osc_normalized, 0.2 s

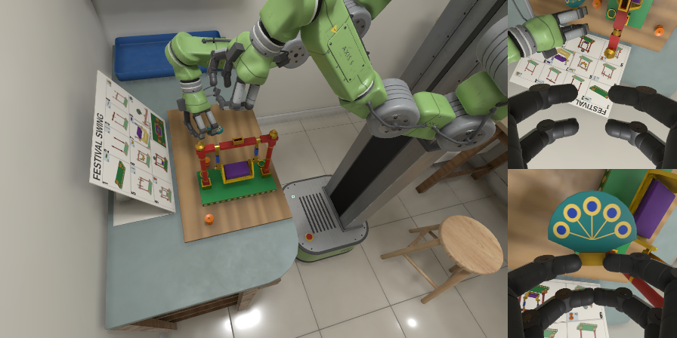R 627 -93 166, -5 41 -91, -43 81 39, 17, tips 18 -16 130, 18 17 130, -18 7 130, -18 -5 130. L 581 22 431, 47 -22 -86, -11 95 -30, 26, tips 18 21 131, 18 -21 131, -18 -20 130, -18 21 130. Base. Camera 658 455 813, -21 -51 -84, -96 26 8

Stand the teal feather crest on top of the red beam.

[-0.001, 0.071, 0.138, 0.159, 0.200, -0.337, 0.96, 0.000, 0.000, 0.000, 0.000, 0.000, 0.000, 0.000, 0.000, 0.000, 0.000, 0.000, 0.000, 0.037, -0.043, -0.026, -0.006, -0.006, -0.001, 0.59, 0.000, 0.000, 0.000, 0.000, 0.000, 0.000, 0.000, 0.000, 0.000, 0.000, 0.000, 0.000, 0.000, 0.000, 0.000]
